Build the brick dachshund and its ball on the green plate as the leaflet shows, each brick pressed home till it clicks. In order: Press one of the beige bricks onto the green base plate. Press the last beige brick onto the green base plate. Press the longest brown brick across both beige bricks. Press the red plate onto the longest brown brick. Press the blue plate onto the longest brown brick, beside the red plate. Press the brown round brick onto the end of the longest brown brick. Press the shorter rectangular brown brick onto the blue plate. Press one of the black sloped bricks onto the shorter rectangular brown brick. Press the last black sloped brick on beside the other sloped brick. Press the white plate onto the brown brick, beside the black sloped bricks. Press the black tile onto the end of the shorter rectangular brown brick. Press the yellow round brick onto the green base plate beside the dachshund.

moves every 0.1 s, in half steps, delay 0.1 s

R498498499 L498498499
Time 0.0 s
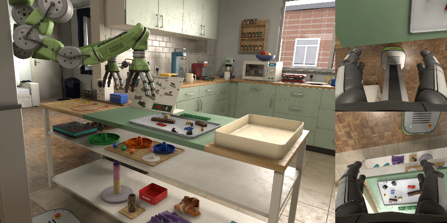C512 R469538532500600500428500569126t518426647i518574647m482574647r482426647e398502519 L415545637500600500572500431126t518574647i518426647m482426647r482574647e348498602

B500500497
B502501491
B504502481
R497500501 L497500501 B505502471
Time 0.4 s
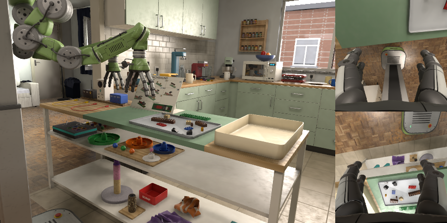C512 R469537529500600500430500571126t518426647i518574647m482574647r482426647e398502518 L418545635500600500570500429126t518574647i518426647m482426647r482574647e350498603

B507503462
B509504454
B510504446
B511504438
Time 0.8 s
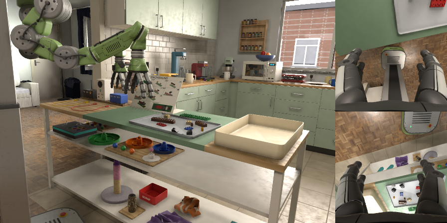C512 R469538515500600500440500580126t518426647i518574647m482574647r482426647e396502513 L432545627500600500560500420126t518574647i518426647m482426647r482574647e360498604

B512505433
B514506428
B514506424
B515506421
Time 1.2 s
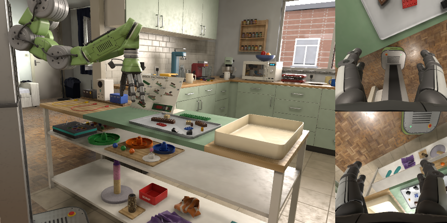C512 R463538493500600500459500591126t518426647i518574647m482574647r482426647e393502507 L452545610500600500541500409126t518574647i518426647m482426647r482574647e377498603

B515506420
B515506420
B515506420
B515506422
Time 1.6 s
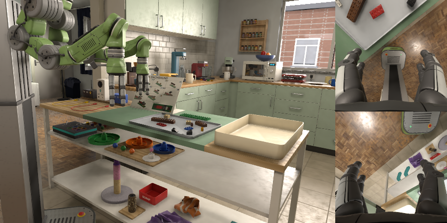C512 R452538470500600500482500598126t518426647i518574647m482574647r482426647e387502501 L469545587500600500518500402126t518574647i518426647m482426647r482574647e395498598

B514505424
B513505429
B512505434
B511505440
